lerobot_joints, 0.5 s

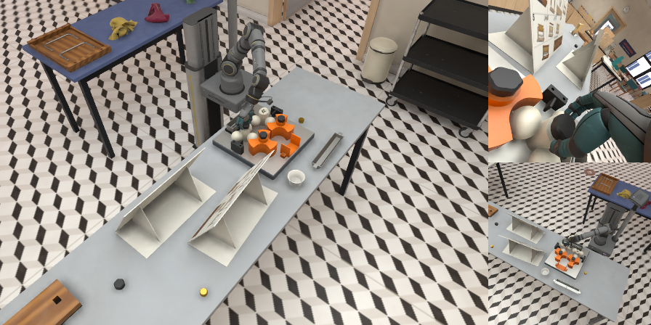R joints -21 27 -63 99 -11 51 68, 400 -305 136, 0 1 -100, -15 -99 -1, 44, tips 13 11 104, 20 68 105, 6 67 105. Torso joints 471. Base. Camera 1198 -1328 1334, -41 52 -75, 78 62 1
{"j1.pos": -20.6, "j2.pos": 26.6, "j3.pos": -63.1, "j4.pos": 98.6, "j5.pos": -10.6, "j6.pos": 51.1, "j7.pos": 67.7, "grip.pos": 55, "thumb_x.pos": 13.0, "thumb_y.pos": 10.8, "thumb_z.pos": 104.4, "index_x.pos": 19.8, "index_y.pos": 67.5, "index_z.pos": 105.4, "middle_x.pos": 5.7, "middle_y.pos": 67.4, "middle_z.pos": 105.3, "t1.pos": 471.5, "forward.pos": 0.0, "left.pos": 0.0, "turn_left.pos": 0.0}

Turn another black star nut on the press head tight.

{"j1.pos": 4.8, "j2.pos": 7.1, "j3.pos": -41.7, "j4.pos": 110.7, "j5.pos": 15.7, "j6.pos": 28.3, "j7.pos": -15.8, "grip.pos": 55, "thumb_x.pos": 12.6, "thumb_y.pos": 10.4, "thumb_z.pos": 104.4, "index_x.pos": 19.8, "index_y.pos": 67.6, "index_z.pos": 105.4, "middle_x.pos": 5.7, "middle_y.pos": 67.4, "middle_z.pos": 105.3, "t1.pos": 471.4, "forward.pos": 0.0, "left.pos": 0.0, "turn_left.pos": 0.0}
